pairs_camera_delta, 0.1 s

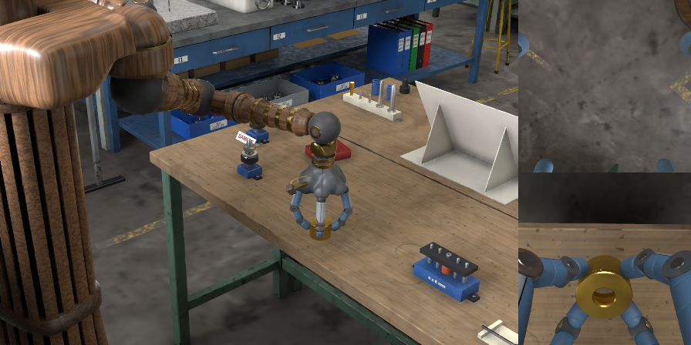R 165 138 1947, 0 89 46, 11 -46 88, 52, tips 0 -36 178, 36 0 178, 0 35 179, -35 0 178. L -717 -334 2395, 10 82 56, 51 43 -74, 195, tips 0 110 179, 110 0 179, 0 -110 179, -110 0 179. Base. Camera 1094, 0 -89 -46

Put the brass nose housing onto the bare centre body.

R: position x=+0 y=-9 z=-5 rotation rx=+0.0 ry=-0.1 rz=+0.1 grip=-14 thumb thumb_x=+0 thumb_y=+14 thumb_z=-6 index index_x=-20 index_y=+0 index_z=-9 middle middle_x=+0 middle_y=-21 middle_z=-10 ring ring_x=+20 ring_y=+0 ring_z=-9 | L: position x=+0 y=+0 z=+0 | base forward=+0 left=+0 turn_left=+0.0
